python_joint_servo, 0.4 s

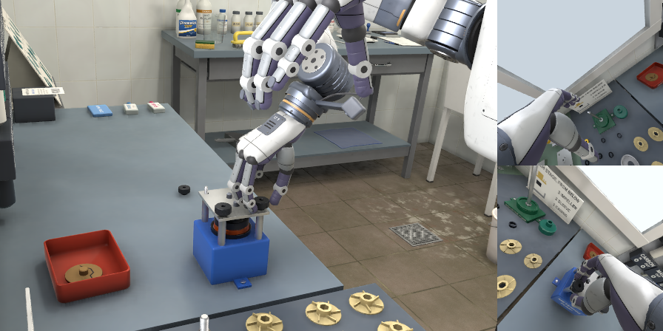R joints 113 42 -128 129 -132 61 -83, 481 -144 138, -1 -1 -100, 100 8 -1, 28, tips 14 25 124, 24 69 126, 6 69 125, -10 41 66, -21 39 60. L joints 102 35 -72 101 71 -97 62, 572 116 390, 0 0 -100, -100 0 0, 96, tips 15 12 123, 21 -106 124, 4 -106 125, -13 -107 122, -28 -104 102. Torso joints 740. Base. Camera 819 528 505, -39 -84 -38, -92 39 6
right.servo_j([1.975, 0.741, -2.237, 2.254, -2.300, 1.061, -1.447])
right.gripper.move(0.028)
right.move_thumb(0.014, 0.025, 0.124)
right.move_index(0.024, 0.069, 0.126)
right.move_middle(0.006, 0.069, 0.125)
right.move_ring(-0.010, 0.041, 0.066)
right.move_little(-0.021, 0.039, 0.060)
left.servo_j([1.787, 0.605, -1.256, 1.757, 1.236, -1.688, 1.077])
left.gripper.move(0.096)
left.move_thumb(0.015, 0.012, 0.123)
left.move_index(0.021, -0.106, 0.124)
left.move_middle(0.004, -0.106, 0.125)
left.move_ring(-0.013, -0.107, 0.122)
left.move_little(-0.028, -0.104, 0.102)
torso.move(0.740)
base.move(0.000, 0.000, 0.000)

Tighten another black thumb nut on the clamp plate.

right.servo_j([2.088, 0.831, -2.398, 2.184, -2.174, 0.570, -2.079])
right.move_ring(-0.010, 0.041, 0.065)
